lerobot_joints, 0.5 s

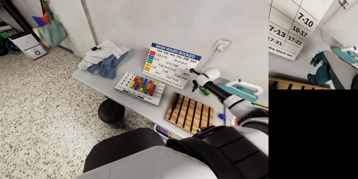R joints -10 69 88 44 -67 66, 352 -641 819, -14 16 -98, 47 -86 -21, 31, tips 15 24 125, 24 70 125, 6 69 125, -10 40 66, -21 39 59. Torso joints 328. Base. Head -17 52. Camera 85 -29 1419, 55 -18 -81, -30 -95 1
{"j1.pos": -10.3, "j2.pos": 68.5, "j3.pos": 87.6, "j4.pos": 44.2, "j5.pos": -66.8, "j6.pos": 66.0, "grip.pos": 32, "thumb_x.pos": 14.7, "thumb_y.pos": 23.7, "thumb_z.pos": 124.7, "index_x.pos": 23.5, "index_y.pos": 69.5, "index_z.pos": 125.4, "middle_x.pos": 6.1, "middle_y.pos": 69.5, "middle_z.pos": 125.1, "ring_x.pos": -10.1, "ring_y.pos": 40.0, "ring_z.pos": 65.9, "little_x.pos": -21.2, "little_y.pos": 38.7, "little_z.pos": 59.4, "t1.pos": 328.5, "forward.pos": 0.0, "left.pos": 0.0, "turn_left.pos": 0.0, "pan.pos": -17.3, "tilt.pos": 51.7}

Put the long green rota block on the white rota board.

{"j1.pos": 3.3, "j2.pos": 61.2, "j3.pos": 64.0, "j4.pos": 29.8, "j5.pos": -62.8, "j6.pos": 69.0, "grip.pos": 32, "thumb_x.pos": 14.8, "thumb_y.pos": 23.5, "thumb_z.pos": 124.7, "index_x.pos": 23.5, "index_y.pos": 69.7, "index_z.pos": 125.5, "middle_x.pos": 6.1, "middle_y.pos": 69.4, "middle_z.pos": 125.1, "ring_x.pos": -10.2, "ring_y.pos": 40.1, "ring_z.pos": 65.1, "little_x.pos": -20.9, "little_y.pos": 38.7, "little_z.pos": 59.6, "t1.pos": 328.4, "forward.pos": 0.0, "left.pos": 0.0, "turn_left.pos": 0.0, "pan.pos": -17.2, "tilt.pos": 51.5}
